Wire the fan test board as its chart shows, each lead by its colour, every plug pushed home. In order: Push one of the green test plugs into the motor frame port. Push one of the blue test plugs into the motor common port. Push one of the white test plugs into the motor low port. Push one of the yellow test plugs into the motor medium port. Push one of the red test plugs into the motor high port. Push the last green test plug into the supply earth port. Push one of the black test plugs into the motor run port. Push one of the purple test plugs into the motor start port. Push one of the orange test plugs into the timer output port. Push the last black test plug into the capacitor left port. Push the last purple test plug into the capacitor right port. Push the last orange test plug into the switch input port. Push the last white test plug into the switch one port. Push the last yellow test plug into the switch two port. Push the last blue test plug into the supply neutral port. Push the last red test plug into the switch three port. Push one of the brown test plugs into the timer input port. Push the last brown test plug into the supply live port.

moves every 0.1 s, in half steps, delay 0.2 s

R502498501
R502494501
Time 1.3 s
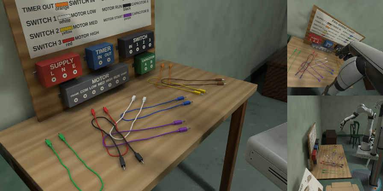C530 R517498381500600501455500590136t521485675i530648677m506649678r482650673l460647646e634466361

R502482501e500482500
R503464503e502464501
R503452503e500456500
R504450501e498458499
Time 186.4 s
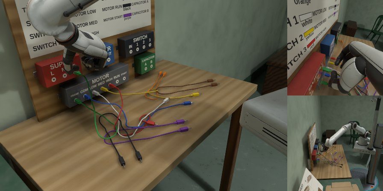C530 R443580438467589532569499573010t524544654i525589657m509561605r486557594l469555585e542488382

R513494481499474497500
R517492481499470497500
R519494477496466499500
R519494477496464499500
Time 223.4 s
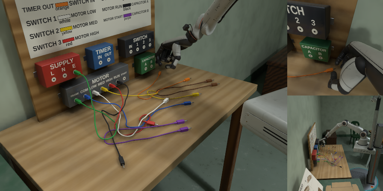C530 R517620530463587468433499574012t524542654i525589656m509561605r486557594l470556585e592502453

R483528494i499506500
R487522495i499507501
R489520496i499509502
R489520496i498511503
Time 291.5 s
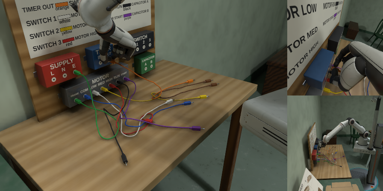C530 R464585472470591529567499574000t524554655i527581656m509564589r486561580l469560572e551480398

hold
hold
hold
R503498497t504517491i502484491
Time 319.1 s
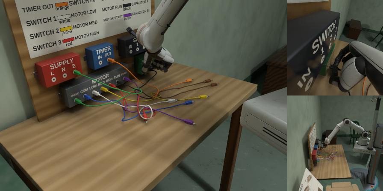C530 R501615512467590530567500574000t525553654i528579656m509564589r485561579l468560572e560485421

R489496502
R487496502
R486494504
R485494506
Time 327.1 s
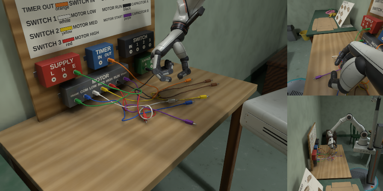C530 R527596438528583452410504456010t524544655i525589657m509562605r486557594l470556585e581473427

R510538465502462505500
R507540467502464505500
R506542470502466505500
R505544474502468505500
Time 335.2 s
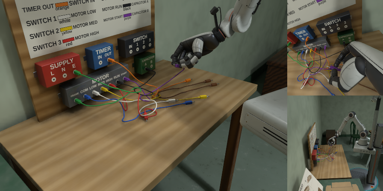C530 R530595474445562445446524581000t525551654i526579657m509564589r486562579l469560572e603466428

R489502537496536492500
R490502535495536490500
R488504534495536490500
R488502536495536490500
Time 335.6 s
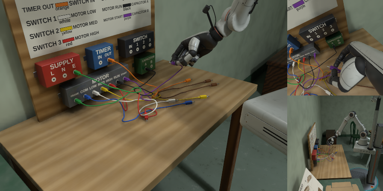C530 R528597484435563457470531590000t526551654i526579657m509564589r486562579l469560572e601465426

R486502535495534490500
R486502535495534490500
R484504535496536488500
R483504532496536488500
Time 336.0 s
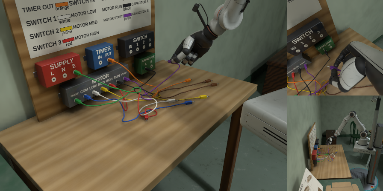C530 R524598493430566471497537593000t526551654i526579657m509564589r486562579l469560572e598464423

R483506530498534489500
R483506530498534489500
R483506530498536489500
R482506528498536489500
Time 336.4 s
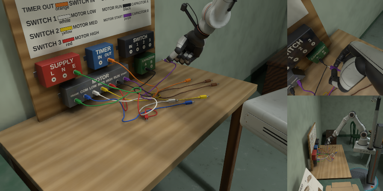C530 R521600501430571487524540589000t526551654i526579657m509564589r486562579l469560572e592464421

R483504526500534487500
R483504524500534487500
R486506523501534490500
R487506519503530492500
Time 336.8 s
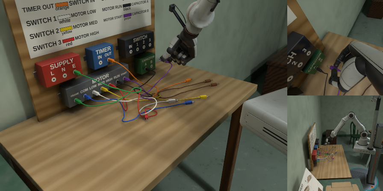C530 R518602508435576504549538578000t526551654i526579657m509564589r486562579l469560572e585466421

R488508515503524492500
R484524516502514494500
R482542515501506498500
R485544514
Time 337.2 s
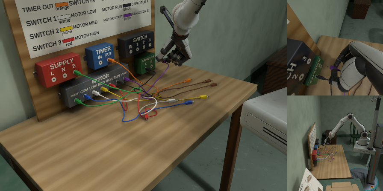C530 R514607514441579516565534568000t526551654i526579657m509564589r486562579l469560572e579471422

R490532509
R496520505
R499514504
Rt502516492i503485490
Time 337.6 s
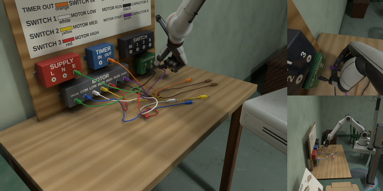C530 R512614515441579517565534568000t526551654i526579657m509564589r486562579l469560572e575477426

Rt501512494i502489493m500501498r500501499l500500499
Rt501508496i502492495m500501499
R501498498l501500500
Rm500499501r499500500
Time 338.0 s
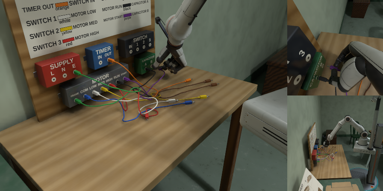C530 R512615516441579517565534568000t526551654i526579656m509565587r486562578l468560571e574478427

hold
R503498499
hold
hold
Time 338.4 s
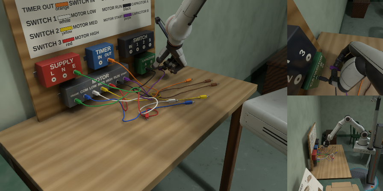C530 R512615516441579517565534568000t526551654i527579656m509564588r485562579l469560571e574478427

hold
hold
hold
hold
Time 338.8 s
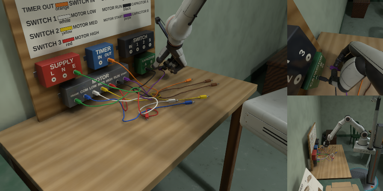C530 R512615516441579517565534568000t526551654i527579656m509564588r485562579l469560571e574478427

hold
hold
R496494505497492497500
R490492509494488492500
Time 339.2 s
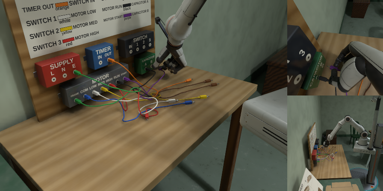C530 R512615516441579517565534568000t526551654i527579656m509564588r485562579l469560571e574478427

R490494509496490494500t501509496i501491495m500500501r500499501l500499501
R492498506t501508497i501492496
R494498506t501511496i502490495
R496498507t501508497i502492496
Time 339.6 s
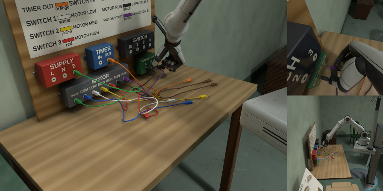C530 R509614518443582511562533571000t526551654i526579656m509564589r485561580l468559572e574479428

R499500504
R499500502
R500500500
R502502501
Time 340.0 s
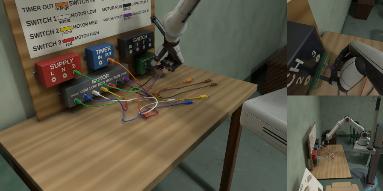C530 R509615518443582511562534571000t526551654i527579656m509564589r485561580l468559572e574480429

hold
R500498500
R497494501
R497492501t501509496i501491495
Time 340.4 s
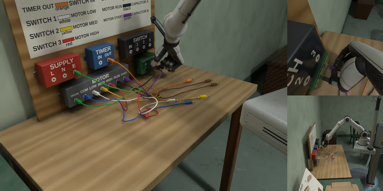C530 R508615519443581511562534571000t526551654i527579656m509564589r485561580l468559572e574480429

R497494501t501512495i501489494
Rt502514494i502487493
Rt502516492i503485491
Rt503518491i504483490
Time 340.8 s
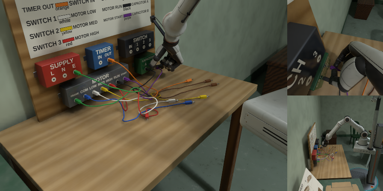C530 R508615519443581511562533571000t526551654i526579656m509564589r485561580l468559572e573480429

Rt503520490i504481489
hold
hold
R497496501
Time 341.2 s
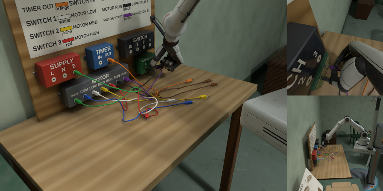C530 R508615519443581511562533571000t526551654i526579656m509564589r485561580l468559572e573480429

R495496502
R492494504
R492494504
R493496502
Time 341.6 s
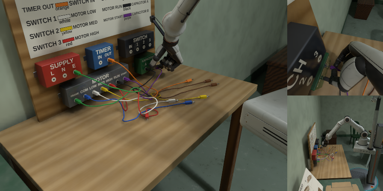C530 R507614519443581511562534571000t526552654i526579656m509564589r485561580l468559572e573480429

R490494503
R488494504
R487494506
R487494506
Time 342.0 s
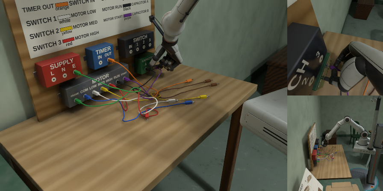C530 R507614520443582511562533571000t525552654i526579656m509564589r485561580l468559572e573481429

R485494506
R485494507
R485494507t502519490
R485496507
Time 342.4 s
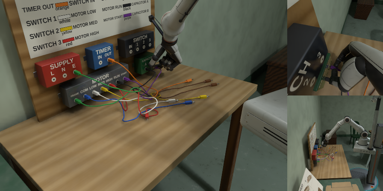C530 R507614520443582511562533571000t525552654i526580657m509564589r485561580l468559572e573481429

R483496507
hold
hold
hold
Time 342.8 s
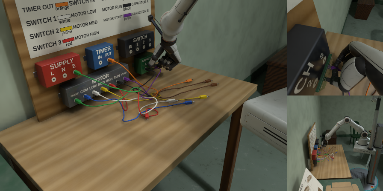C530 R506614521443582511562533571000t523552654i526580657m509564589r485561580l468559572e572482430

hold
hold
hold
hold
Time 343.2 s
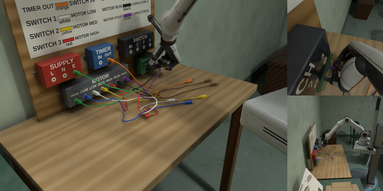C530 R506614521443582511562533571000t523552654i526580657m509564589r485561580l468559572e572482430

hold
R496496501500500500500t503514493i503485491
R501498503t501505498i501494497
Rt500499500i500501500
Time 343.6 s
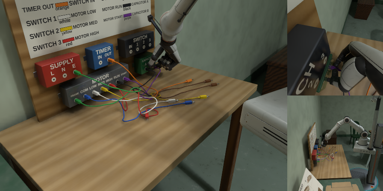C530 R506614521443582511562534571000t523552654i526580657m509564589r485561580l468559572e572482430

hold
Rt501498500i500502500
Rt501498500i500502500
Rt500494501i499507500m500499502r500499502l500499502
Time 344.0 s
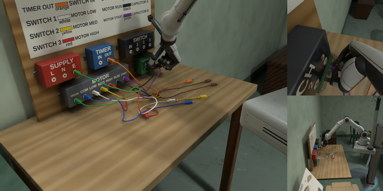C530 R505614522443581511562534571002t523550654i526582657m509564589r485561580l468559572e572482430

R503498497t500494500i499508499m500499508r500500505
R508492496t500497500i499505499m500497510r500498505l502498507
R510484495t501499500i500501500m499498510r500497509l501499504
R518476489m499500508r500498507l502498507
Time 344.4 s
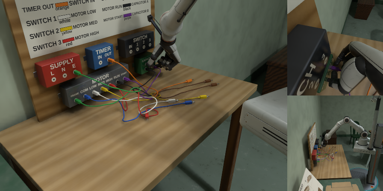C530 R506614521443582511562533571010t523544654i525590656m509562597r485560584l468557575e573481430

R527474484m500500503r500499507l501499506
R530474481m500501503r500500503l501499505
R528478480r500500502
R517488487
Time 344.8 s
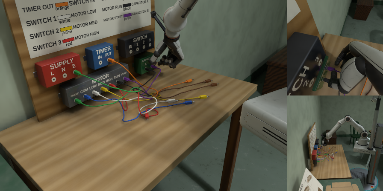C530 R510609519443581512562533571010t524544654i525589657m509561603r486557593l469556583e576476426

hold
R501500498m500500501
hold
hold
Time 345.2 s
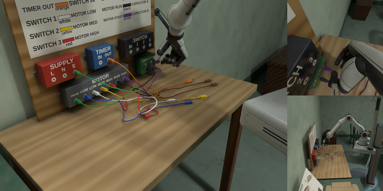C530 R512607517443582511562534571010t524544654i525589657m509562605r486557594l470555584e577474425

hold
R512494483500498506500
R520490467499498515500
R527484452497498520500
R532482445496498524500
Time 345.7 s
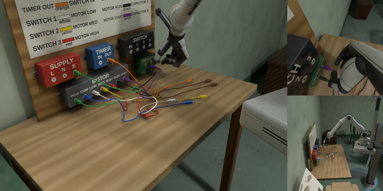C530 R514606513439579511560537571010t524544654i525589657m509562605r486557594l470555584e580471423

R527486452495498520500
R517492468494498513500
R512494479495498509500
R511496481496498507500
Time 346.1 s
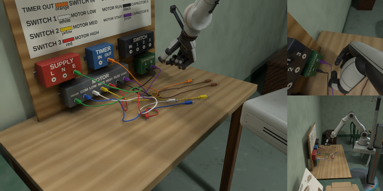C530 R518602504429570507553548570010t524544654i525589657m509562605r486557594l470555584e586465419

R510492482496498505500
R512490485498498506500
R512494483496498507500
R511494481496498507500
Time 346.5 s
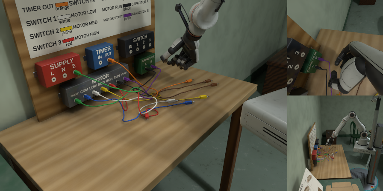C530 R520601500426567505551551570010t524544654i525589657m509562605r486557594l470555584e589463417

R511488481496496507500
R516482472490496509500
R520478467487496513500
R523476459485496514500
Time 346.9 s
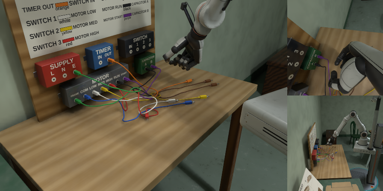C530 R522598495421562500545558568010t524544654i525589657m509562605r486557594l470555584e592460415

R524468455482496515500
R527458452480494514500
R530452451476492515500
R528446448472492514500
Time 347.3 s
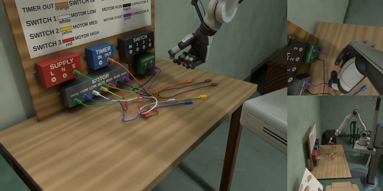C530 R527591486416554492538569561010t524544654i525589657m509562605r486557594l470555584e599456409

R525446452473492510500
R520454460477494507500
R514468473484494505500
R506482487490496503500
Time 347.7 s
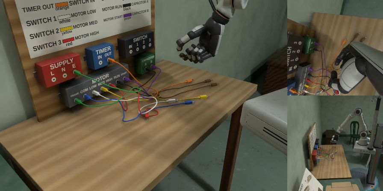C530 R532580475413546480532582548010t524544654i525589657m509562605r486557594l470555584e606451401

hold
R500498500
hold
hold
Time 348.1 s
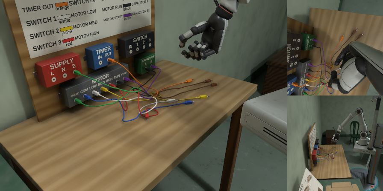C530 R533578474413544477530584545010t524544654i525589657m509562605r486557594l470555584e607451401

hold
R500498500
R498498499
hold
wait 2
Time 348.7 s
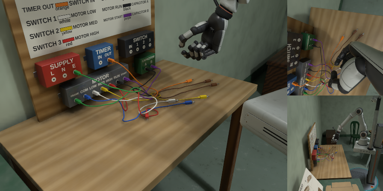C530 R533578474413544476530584545010t524544654i525589657m509562605r486557594l470555584e607451401

B498504500
B495513500
B490524501
B485535501
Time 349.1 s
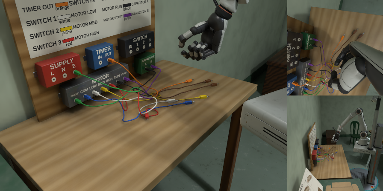C530 R531578471413543476530584545010t524544654i525589657m509562605r486557594l470555584e605451399

B481544501
B478551501
B476555502
B474558502
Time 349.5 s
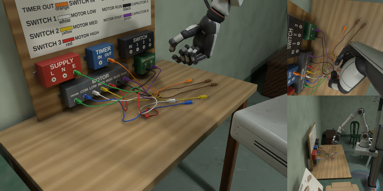C530 R518578456413543476530584545010t524544654i525589657m509562605r486557594l470555584e592451384

B474559501
R501498498 B476556501
B478552502
B480546502
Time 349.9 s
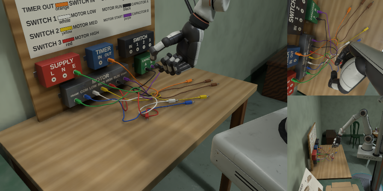C530 R500578435413544476530584545010t524544654i525589657m509562605r486557594l470555584e575451362

B484537501
B488526500
B493516500
hold
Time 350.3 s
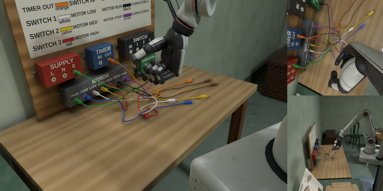C530 R488578419413544476530584545010t524544654i525589657m509562605r486557594l470555584e563451348

hold
hold
hold
hold
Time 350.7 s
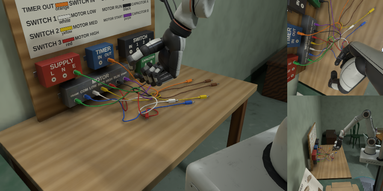C530 R487578419413544476530584545010t524544654i525589657m509562605r486557594l470555584e562451347

hold
hold
R512500515499506496500
R524502534498512489500
R535504552498516482500
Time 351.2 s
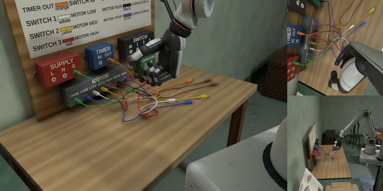C530 R488578420414545477531584545010t524544654i525589657m509562605r486557594l470555584e562451347

R542506561497518478500
R547506571498522476500
R549508574498526474500
R549510574499528472500
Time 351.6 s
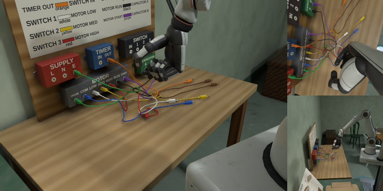C530 R496580432418555486547580538010t524544654i525589657m509562605r486557594l470555584e562453351

R549512572500528470500
R547514573502528471500
R544514570503526472500
R542516567503528472500
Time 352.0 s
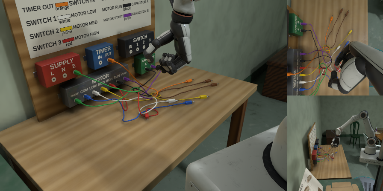C530 R507583449429571500568568526010t524544654i525589657m509562605r486557594l470555584e559456358

R541518565503528472500
R537524559503528472500
R535528559505528472500
R534532556507526473500
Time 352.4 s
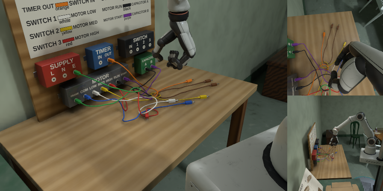C530 R518589467449585516586550510010t524544654i525589657m509562605r486557594l470555584e555462368

R532536553507526473500
R531538551508528471500
R529538550510528472500
R530536548510526472500
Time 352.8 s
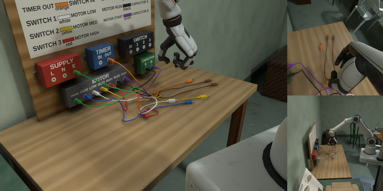C530 R526595478468591526594534496010t524544654i525589657m509562605r486557594l470555584e548473379

R532534547512526472500
R533534545514526473500
R532536541513526475500
R529542531510524476500
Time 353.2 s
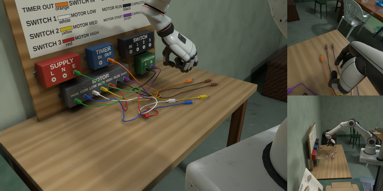C530 R534603490493593536597515479010t524544654i525589657m509562605r486557594l470555584e542488390

R526544522510520478500
R519540511510516482500
R514534503508512488500
R509518499504506493500
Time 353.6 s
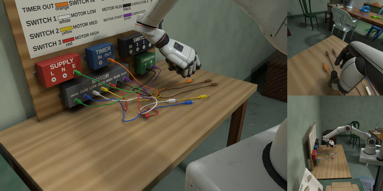C530 R541611497515589542593501464010t524544654i525589657m509562605r486557594l470555584e537505397

R504506499
hold
hold
R511506512500494500500t500497501i499502500
